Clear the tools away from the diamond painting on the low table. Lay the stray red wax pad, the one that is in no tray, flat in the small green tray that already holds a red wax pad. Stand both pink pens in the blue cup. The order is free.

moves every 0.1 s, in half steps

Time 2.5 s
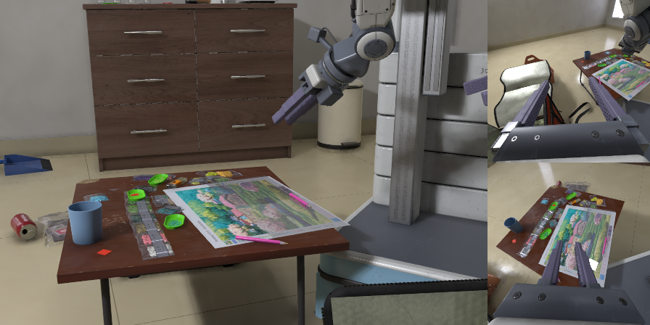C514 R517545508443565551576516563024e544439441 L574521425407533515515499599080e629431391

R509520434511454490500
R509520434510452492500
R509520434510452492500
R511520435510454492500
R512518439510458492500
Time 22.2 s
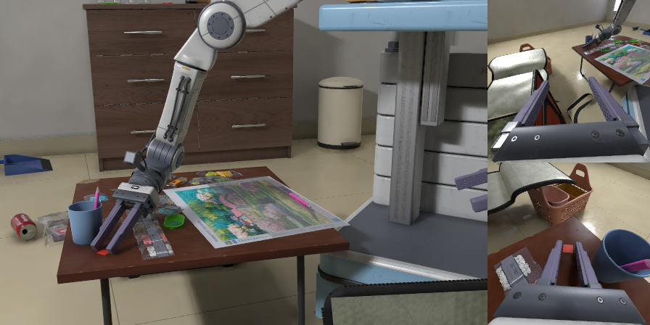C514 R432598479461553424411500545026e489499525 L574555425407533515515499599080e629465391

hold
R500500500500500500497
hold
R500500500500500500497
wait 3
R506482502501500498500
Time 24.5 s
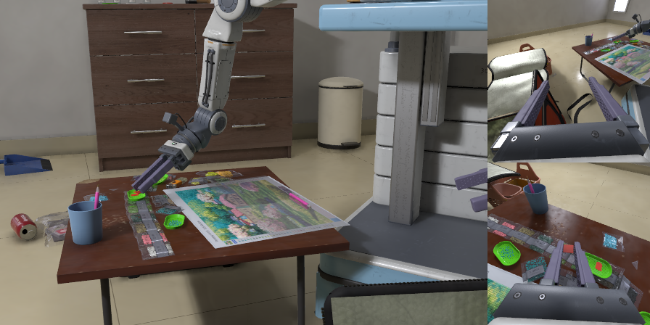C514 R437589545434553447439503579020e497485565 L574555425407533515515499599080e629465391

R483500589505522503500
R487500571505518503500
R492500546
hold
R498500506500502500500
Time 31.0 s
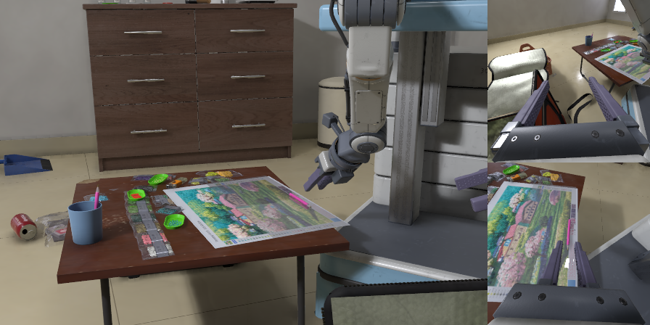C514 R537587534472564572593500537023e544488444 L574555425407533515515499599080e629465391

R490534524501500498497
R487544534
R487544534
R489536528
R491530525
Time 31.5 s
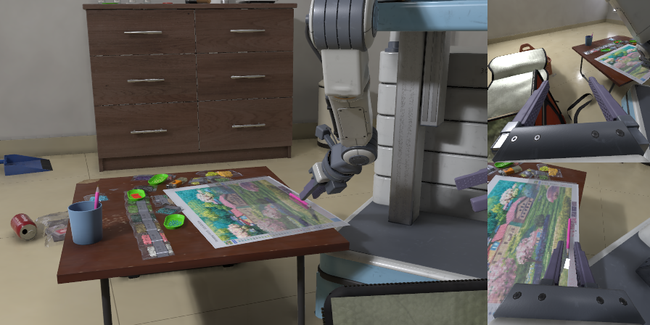C514 R535594540472563572593499537020e534497451 L574555425407533515515499599080e629465391

R493522517
R496516509
R499510504500500500497
hold
hold
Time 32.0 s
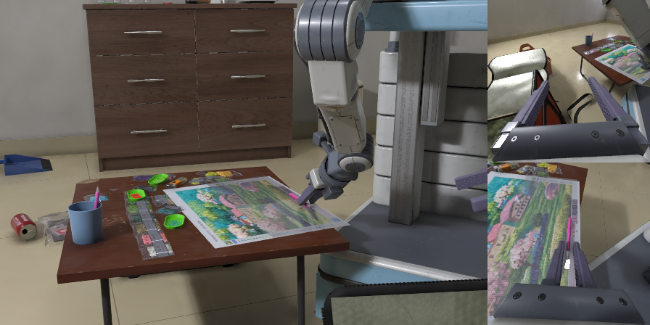C514 R534598542472563572593499537017e531501454 L574555425407533515515499599080e629465391

hold
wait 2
R498500499500500500496
hold
R500500500500500500497
R500500500
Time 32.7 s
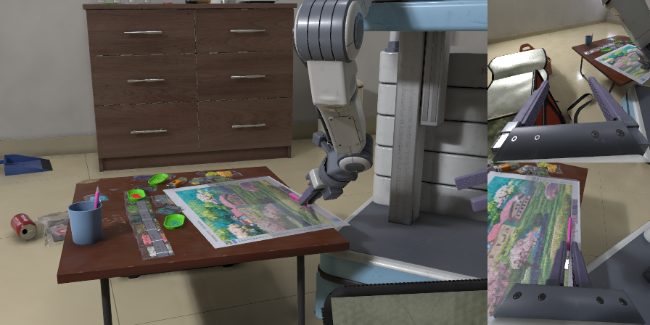C514 R534598542472563572593499537010e531501455 L574555425407533515515499599080e629465391

R500500500500500500497
hold
R500500500500500500497
hold
hold
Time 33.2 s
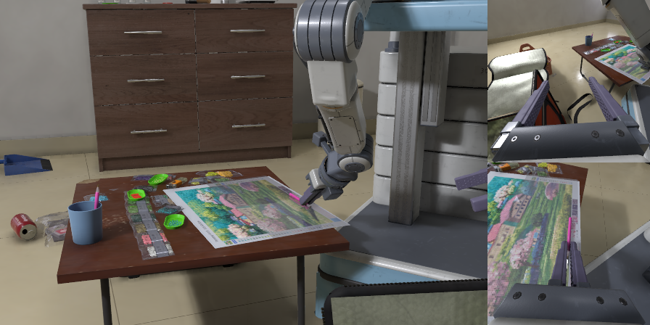C514 R534598542472563572593499537006e531501454 L574555425407533515515499599080e629465391

R500500500500500500506
hold
hold
hold
hold
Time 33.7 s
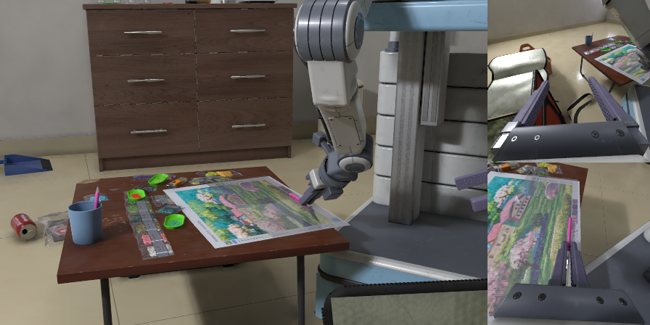C514 R534598542472563572593499537006e531501455 L574555425407533515515499599080e629465391

hold
hold
hold
hold
hold
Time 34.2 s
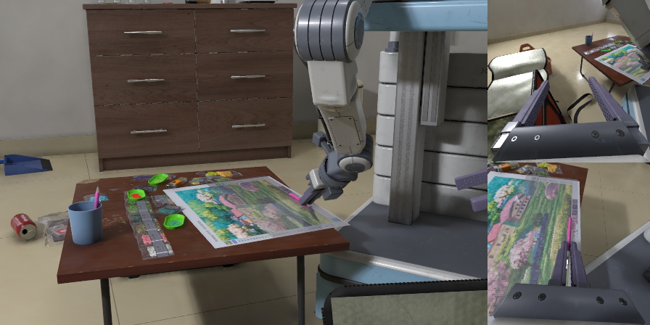C514 R534598542472563572593499537006e531501455 L574555425407533515515499599080e629465391

hold
hold
hold
hold
hold
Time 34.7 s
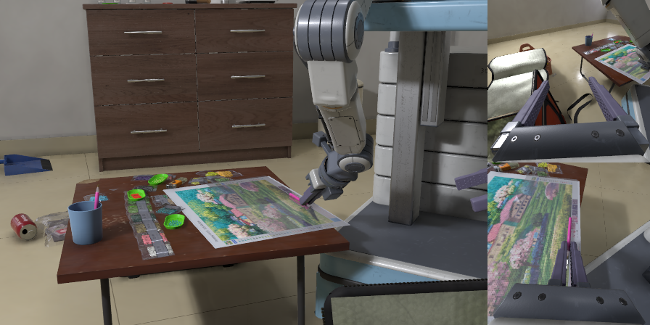C514 R534598542472563572593499537006e531501455 L574555425407533515515499599080e629465391

hold
R500476500
R498452499498500501500
R482438491493506511500
R466438481486514521500
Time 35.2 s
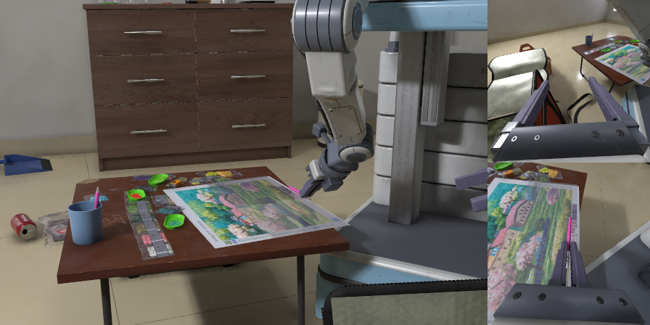C514 R533592542472564571593501536006e529496453 L574555425407533515515499599080e629465391

R449446472482520530500
R440454468479522534500
R436462467476524535500
R435466464474524535500
R435470464472522534500
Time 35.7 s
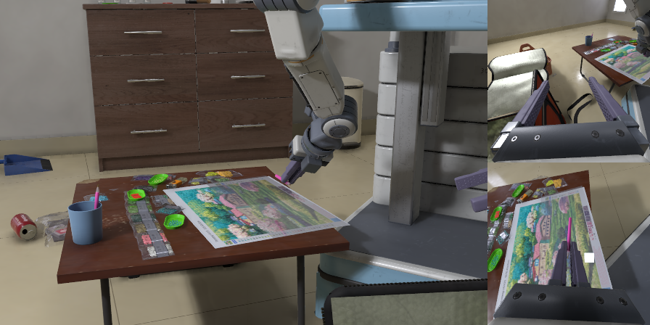C514 R521582535468568566594527518006e513481458 L574555425407533515515499599080e629465391

R434472462472522534500
R432476461470520534500
R428478458471520532500
R426480458469520531500
R424480457469520531500
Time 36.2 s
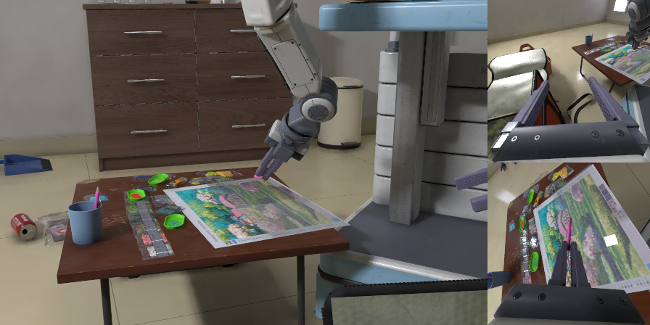C514 R506577527460573556586551495006e504468464 L574555425407533515515499599080e629465391

R424478459469518533500
R422478459469518533500
R422476459467518531500
R419476460467518531500
R419474462466518528500
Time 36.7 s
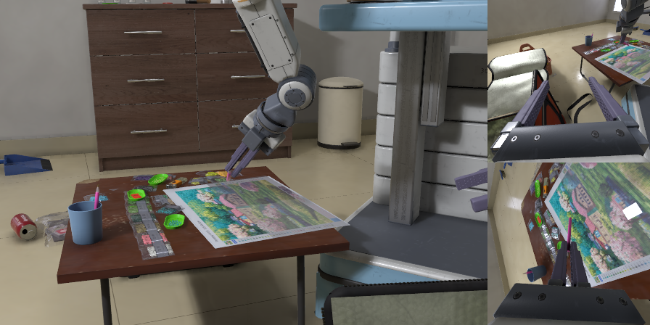C514 R490572518450574545570565470006e498458472 L574555425407533515515499599080e629465391

R417474464466518528500
R417474464464518528500
R416474466464518528500
R415472467462518525500
R415472467461518523500
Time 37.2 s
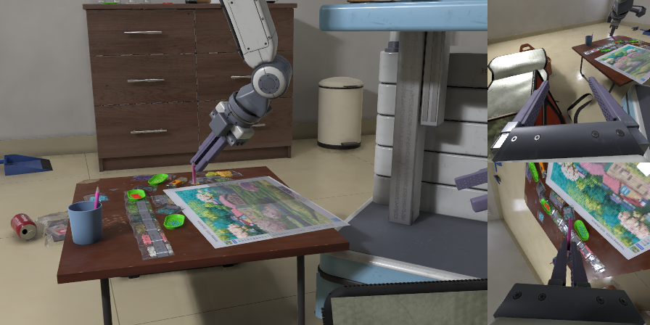C514 R472567510441574533551566445006e494449480 L574555425407533515515499599080e629465391

R414470467459516520500
R415472467459516520500
R414472467458514518500
R415472467457514515500
R414472467455512513500
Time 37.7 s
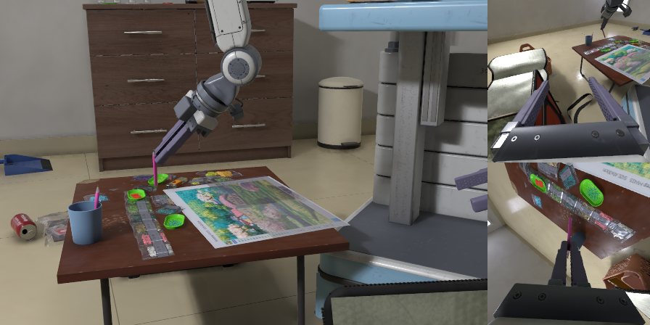C514 R454561503434572518535551422006e491442489 L574555425407533515515499599080e629465391

R414472465453512513500
R417474464454510511500
R419476462456508509500
R425478464461506508500
R432480466465504507500
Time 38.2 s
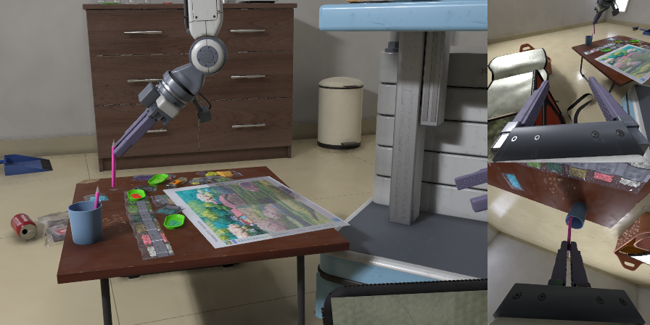C514 R436556496429570500525526407006e489438498 L574555425407533515515499599080e629465391

R443482473469504506500
R454484478476504506500
R471490486484502504500
hold
hold
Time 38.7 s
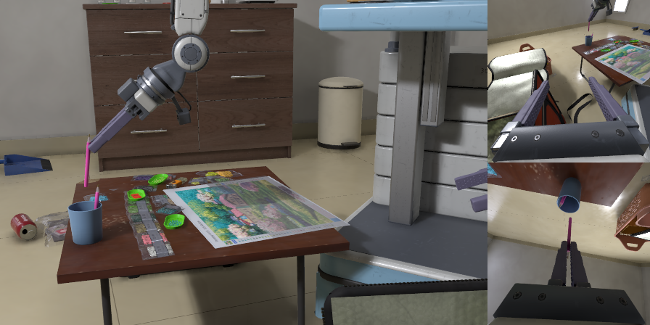C514 R427553491426567491522511403006e488438501 L574555425407533515515499599080e629465391

hold
hold
R504516501501508498500
R507534504499516498500
R505558503499518498500
R501572504500514500500
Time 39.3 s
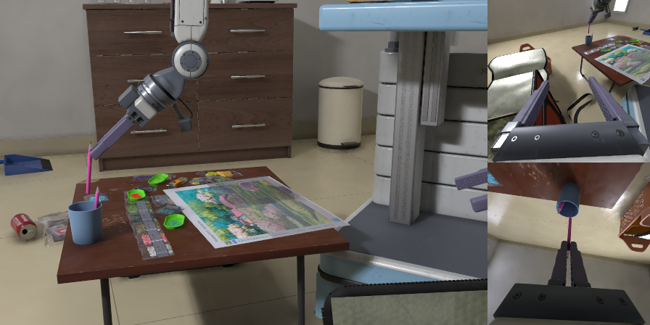C514 R428557492426567495516510402006e487442499 L574555425407533515515499599080e629465391

R497580503
R495578503500502500500
R495568503
R496558501
R498548501
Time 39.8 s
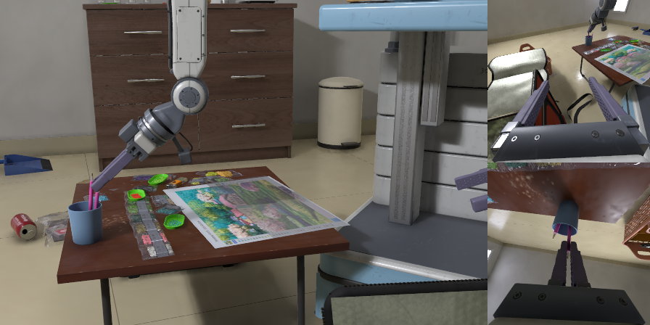C514 R427573492426567497513510401006e485457497 L574555425407533515515499599080e629465391

R498540501
R498530501
R498520499
R500512500
hold
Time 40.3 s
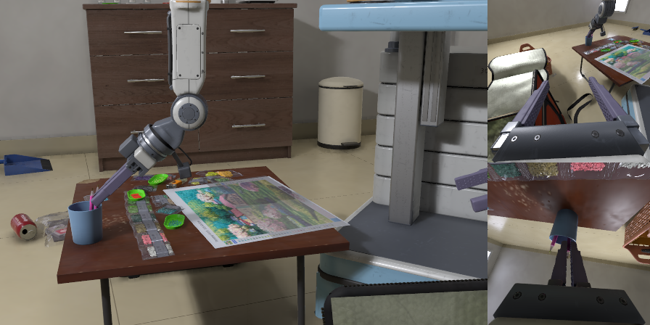C514 R427579492426567497513510401006e485464497 L574555425407533515515499599080e629465391

R500502500
hold
hold
R500500500500500500514
hold
hold
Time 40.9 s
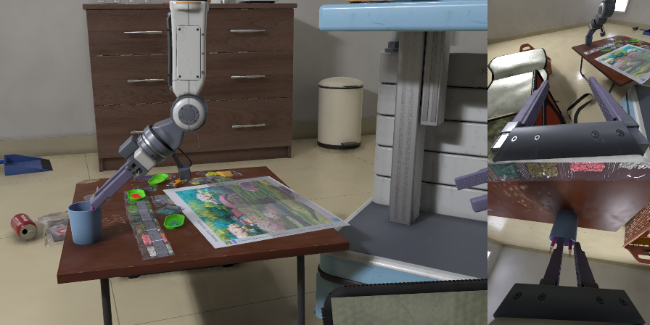C514 R427580492426567497513510401020e485464497 L574555425407533515515499599080e629465391

hold
hold
hold
R510472501
R525444500
R547420502
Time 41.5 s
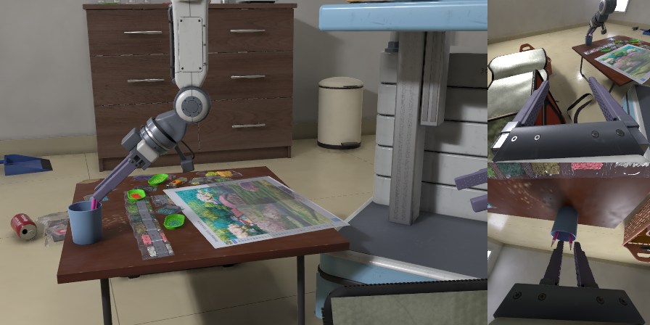C514 R428576492426567497513510401020e485460497 L574555425407533515515499599080e629465391

R568418501500500500540
R580430502502500501540
R582448503502500501540
R576466503502500499520
R564478502
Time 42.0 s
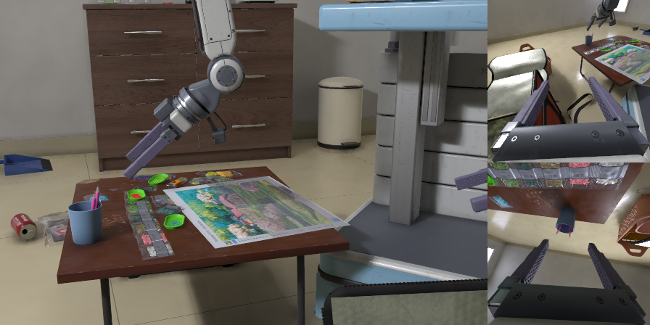C514 R445562493426568497513511401080e488446494 L574555425407533515515499599080e629465391

R541486500
hold
hold
hold
hold
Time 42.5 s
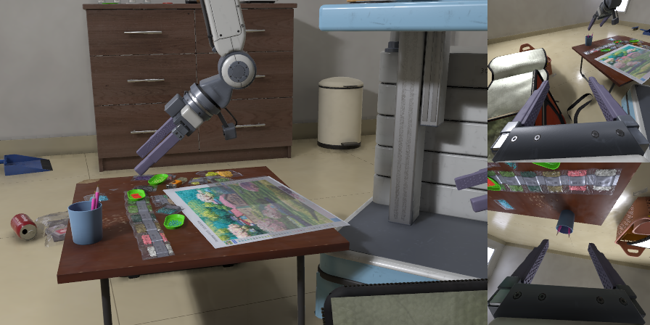C514 R449561493426568498513511402080e489444492 L574555425407533515515499599080e629465391

hold
hold
hold
hold
hold
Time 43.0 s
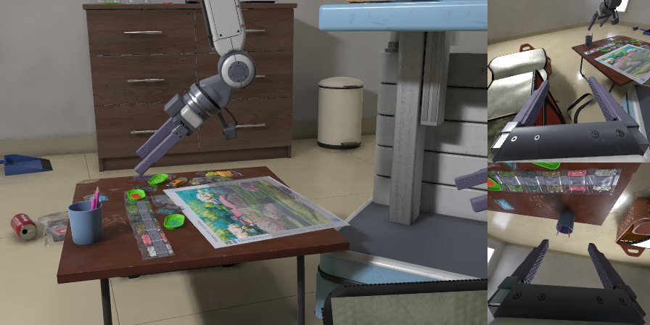C514 R449561493427568498513511402080e489444492 L574555425407533515515499599080e629465391

done
